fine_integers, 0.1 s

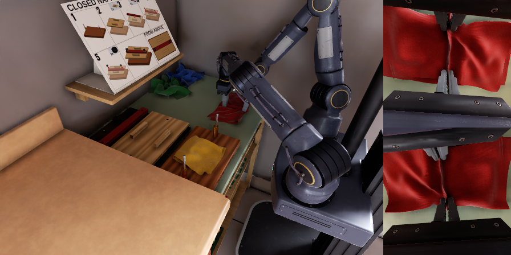R 382 -232 15, 17 0 -98, 0 -100 0, 5. L 482 -226 16, -4 0 -100, 0 100 0, 2. Base. Camera 161 797 680, 35 -71 -61, -89 -45 1
38218,-23167,1493,31286,3,2732,502,48212,-22572,1569,73,-31034,10,200,0,0,0

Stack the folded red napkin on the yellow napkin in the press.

38116,-23201,1308,31295,0,2718,4,48209,-22604,1237,73,-31025,13,1700,-2,-3,0
